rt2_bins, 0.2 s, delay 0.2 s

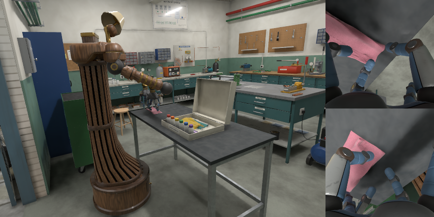R 408 197 63, 0 0 -100, -99 -17 0, 44, tips 0 -32 179, 146 0 157, 0 32 179, -143 0 161. L 347 399 66, 0 0 -100, -99 -10 0, 44, tips 0 32 179, 145 0 159, 0 -32 179, -140 0 163. Base. Camera 202 -1811 590, 14 96 -26, 99 -16 -5

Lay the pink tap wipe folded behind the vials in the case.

0 128 128 127 128 128 128 201 128 129 128 128 128 128 128 125 127 129 128 129 128 128 127 128 128 128 200 128 127 127 127 128 129 128 130 127 128 128 128 128 128 128
